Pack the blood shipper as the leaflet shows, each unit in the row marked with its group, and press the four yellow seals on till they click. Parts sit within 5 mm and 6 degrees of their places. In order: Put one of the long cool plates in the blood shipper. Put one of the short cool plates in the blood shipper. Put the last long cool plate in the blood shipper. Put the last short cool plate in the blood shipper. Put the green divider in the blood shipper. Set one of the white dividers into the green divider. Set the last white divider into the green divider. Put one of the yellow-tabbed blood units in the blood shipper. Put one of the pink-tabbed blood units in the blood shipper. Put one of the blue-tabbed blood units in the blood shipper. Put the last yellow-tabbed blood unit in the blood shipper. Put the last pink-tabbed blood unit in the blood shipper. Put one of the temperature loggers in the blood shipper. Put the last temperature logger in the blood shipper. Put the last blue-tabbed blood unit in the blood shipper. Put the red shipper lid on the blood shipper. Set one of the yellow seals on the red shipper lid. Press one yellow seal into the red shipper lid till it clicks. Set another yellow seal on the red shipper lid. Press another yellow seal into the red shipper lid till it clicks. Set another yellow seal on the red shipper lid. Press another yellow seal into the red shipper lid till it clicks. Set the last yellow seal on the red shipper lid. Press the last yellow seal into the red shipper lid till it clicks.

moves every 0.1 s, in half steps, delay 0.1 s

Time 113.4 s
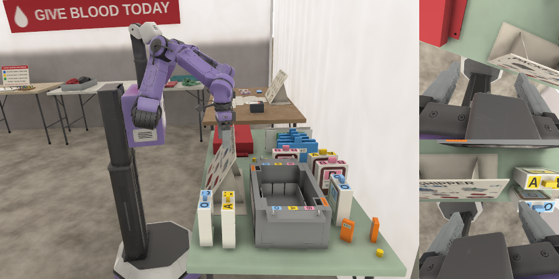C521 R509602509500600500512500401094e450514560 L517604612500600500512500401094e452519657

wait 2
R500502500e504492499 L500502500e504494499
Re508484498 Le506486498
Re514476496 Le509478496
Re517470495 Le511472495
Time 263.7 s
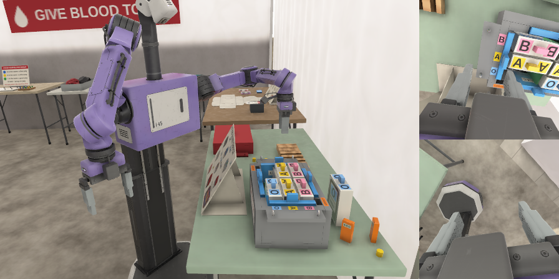C521 R431602411500600500431500428094e436497478 L574604543501600499493499400054e548555621

hold
hold
hold
hold
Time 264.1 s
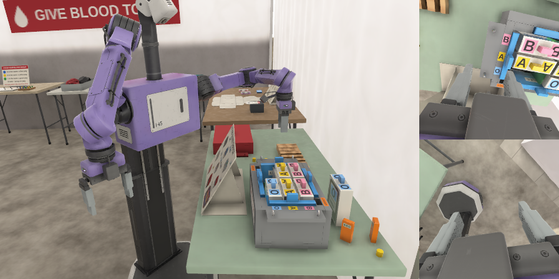C521 R431602410500600500431500428094e436497478 L574603544500600500493500400054e547556624

B502500506
B506500517
B511500531
R506500498 L504502501 B516501543
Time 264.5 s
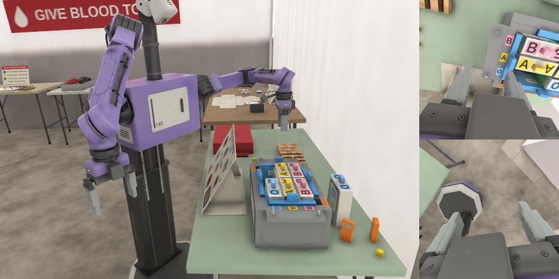C521 R435602410501600500433500426094e438497478 L575603548501600500496500400054e546556625

B519501554
R506500501 L503502503 B522501562
B525502569
B527502575
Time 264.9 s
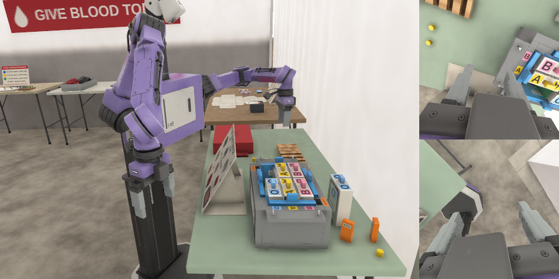C521 R470602407500600500448500414094e460498474 L580603569500600500516500401054e536556640

B528502578
B528502577
L500500502 B528502577
B527502574
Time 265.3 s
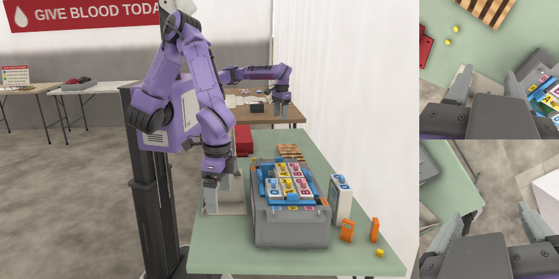C521 R506602410500600500467500406094e480498474 L582604592500600500535500406054e526556651

B525502569
B522502562
B519501552
L499500497 B515501541
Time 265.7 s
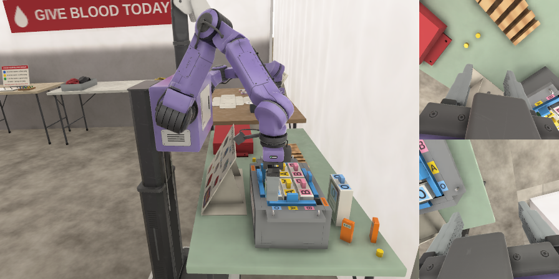C521 R540602422500600500486500401094e503498479 L578604614500600500553500415054e511557661

B511501529
R497500497 B506501518
L499498497
R494500498
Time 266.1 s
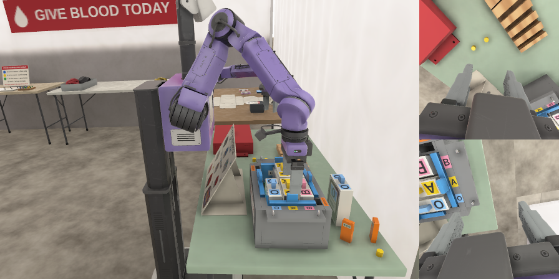C521 R553602427500600500493500400094e513498482 L576604622500600500559500419054e504556665

L499498497
R498500499
hold
hold
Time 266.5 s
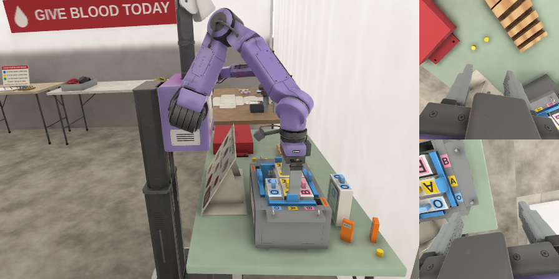C521 R552602427500600500493500400094e513497482 L576604622500600500559500419054e504556665

hold
hold
R521512507499502497464 B500500500
R546524515500504494500
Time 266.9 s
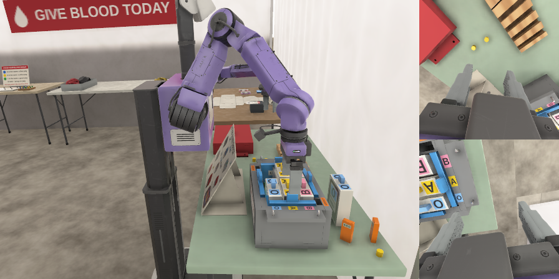C521 R552602427500600500493500400077e513498482 L576604622500600500559500419054e504556665

R575540527500506489500
R595548533499508487500
R606556537498510484500e554536501
R610558537498512484500e556542500
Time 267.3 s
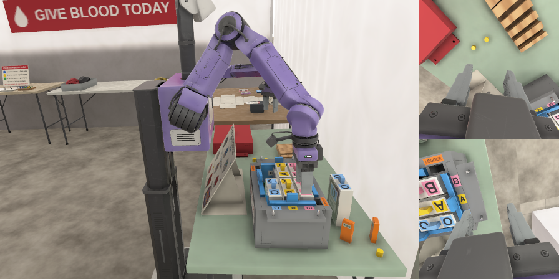C521 R565609431506600500490500401058e518500481 L576604622500600500559500419054e504556665

R612560538498512484500e553540487
R616560539498510484500e552542485
R616560539497510481500
R616560539497510481500
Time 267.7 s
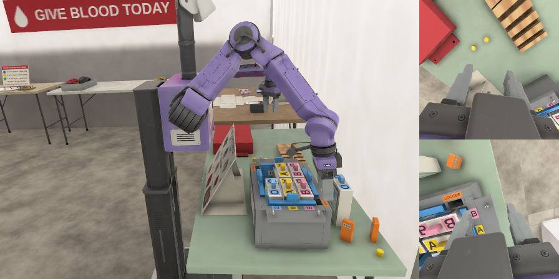C521 R584619438514599497483500401058e527507480 L576604622500600500559500419054e504556665

R613558541497510481500
R615558541496510483500
R614558539496510483500
R614560539496510483500
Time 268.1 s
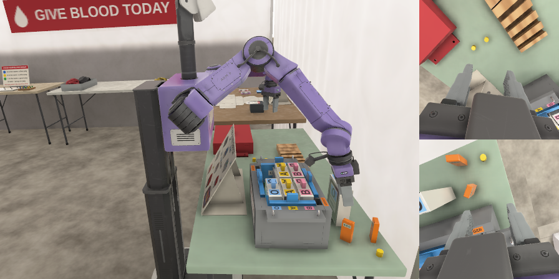C521 R606631445524597494476500403058e539522481 L576604622500600500559500419054e504556665

R614560539496510483500
R612562538496510483500e541592506
R608562536494510482500e536596502
R599562532496510483500e532602502
